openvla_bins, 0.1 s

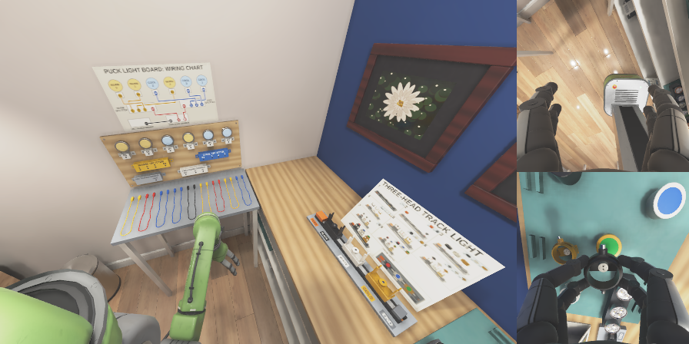R 692 605 318, 2 79 62, -86 33 -40, 38, tips 20 -26 146, 18 28 146, -18 27 146, -18 -26 145. L -160 369 693, 0 79 62, 98 14 -17, 126, tips 18 74 147, 18 -74 147, -18 -74 147, -18 74 147. Base. Camera 796, 0 -79 -62

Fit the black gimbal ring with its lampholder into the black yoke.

119 115 139 128 130 130 48 128 128 128 128 128 128 128 128 128 128 128 128 128 128 128 128 128 128 255 128 128 128 128 128 128 128 128 128 128 128 128 128 128 128
